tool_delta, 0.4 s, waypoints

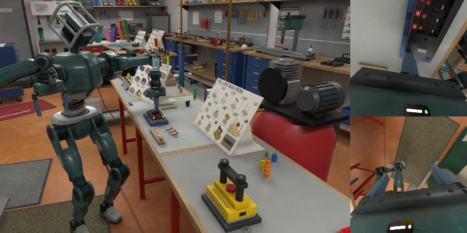R -529 391 1120, 0 100 0, -65 0 -76, 110. L -122 561 1638, 0 100 1, -94 0 -33, 0. Base. Camera 622, 0 36 93, 100 1 0

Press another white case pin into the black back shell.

R501500500500500500500 L505501483501499499501 B500500500
